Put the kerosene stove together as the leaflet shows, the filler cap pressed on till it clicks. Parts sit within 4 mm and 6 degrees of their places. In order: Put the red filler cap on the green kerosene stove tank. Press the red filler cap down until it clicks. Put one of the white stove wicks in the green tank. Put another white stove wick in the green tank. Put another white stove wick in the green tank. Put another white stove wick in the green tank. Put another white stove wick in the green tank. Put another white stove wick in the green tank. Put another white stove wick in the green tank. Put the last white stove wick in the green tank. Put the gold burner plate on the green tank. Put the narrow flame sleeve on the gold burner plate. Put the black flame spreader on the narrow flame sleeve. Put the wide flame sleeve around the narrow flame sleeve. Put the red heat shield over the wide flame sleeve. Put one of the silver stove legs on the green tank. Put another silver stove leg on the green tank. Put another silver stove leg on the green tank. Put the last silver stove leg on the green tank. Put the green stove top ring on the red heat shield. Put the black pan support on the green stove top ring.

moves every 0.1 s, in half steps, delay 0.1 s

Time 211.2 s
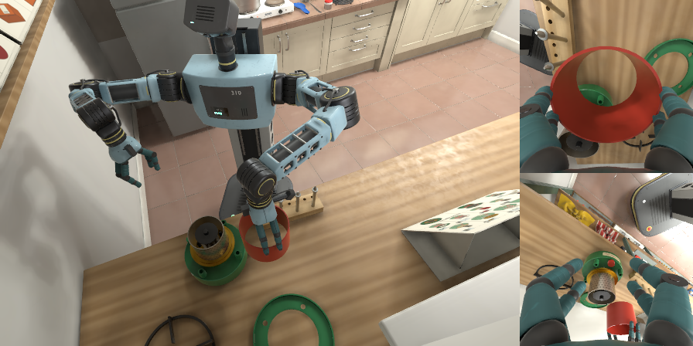C551 R394655382519597487556500583061t518462631i519539631m481538631r481462631e340624448 L483665340500600500529500404112t519574625i519425625m481425625r481574626e537611393

L430426512500516500500i501541509m501542509r501464508
L435446509500520500500i501541509m501542509r501464508
L432470508500520500500i501541509m501542509r501464508
L421486507500518500500i501541509m501542509r501464508
L401502508500516500500i501541509m501542509r501464508
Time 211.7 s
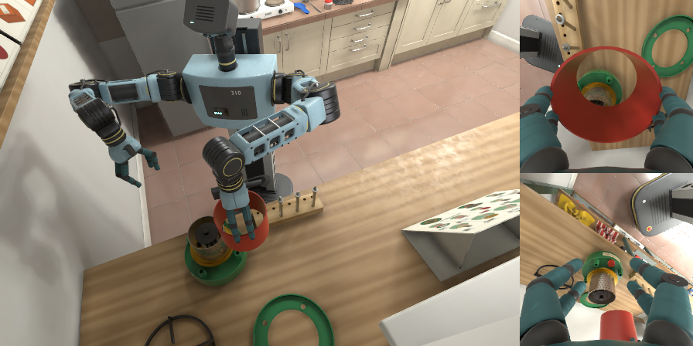C551 R394655382519597487556500583061t518462631i519539631m481538631r481462631e340624448 L469653342500600501518501402112t519574625i519425625m481425625r481574626e524608392

L385512508498512501500i501541509m501542509r501464508
L382518510498510501500i501541509m501542509r501464508
L391520511498508501500i501541509m501542509r501464508
L412516509i501541509m501542509r501464508
L434512507i501541509m501542509r501464508
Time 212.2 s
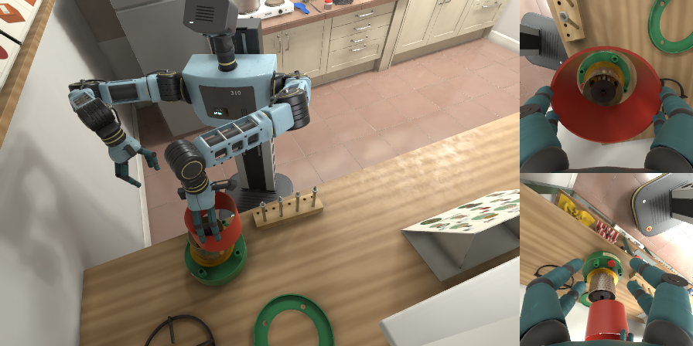C551 R393655382519597487556500583061t518462631i519539631m481538631r481462631e340624448 L449655343501600501510501401112t519574625i519425625m481425626r481574626e507611392

L461508506i501541509m501542509r501464508
Li501541509m501542509r501464508
Li501541509m501542509r501464508
Li501541509m501542509r501464508
Li501541509m501542509r501464509
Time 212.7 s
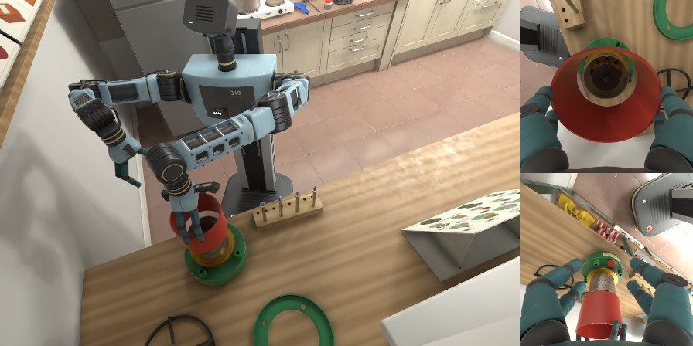C551 R394655382519597487556500583061t518462631i519539631m481538631r481462631e340624448 L440657343500600501509501400112t519574625i519425625m481425626r481574626e498613393

Li501541509m502542509r502464509
Li502541509m502542509r502464509
Li502541509m502542509r502464509
L507498502i502541509m502542509r502464509
Li502541509m502542509r502464509
Li502541509m502542509r502464509
Li502541509m502542509r502464509
Li502541509m502542509r502464509
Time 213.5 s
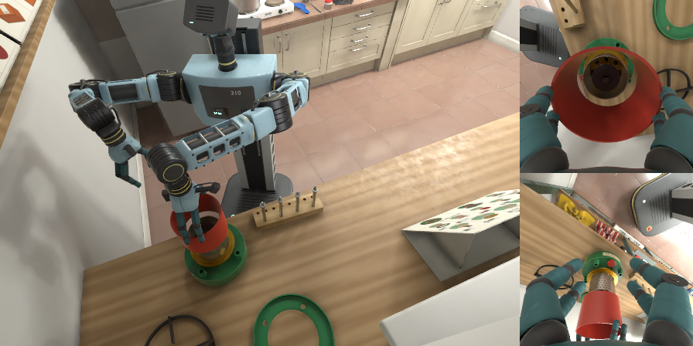C551 R394655382519597487556500583061t518462631i519539631m481538631r481462631e340624448 L441657343500600500509500400112t519574625i519426626m481426626r481574626e498613393

Li502541509m502542509r502464509
Li502541509m502542509r502464509
L504504505i502540509m502542509r502464509
L502518506503500500500i502540509m502542509r502464509
L502534506i502540509m502542509r502464509
L504550505i502540509m502542509r502464509
L503562503501500502500i502540509m502542509r502464509
L504568505i502540509m502542509r502464509
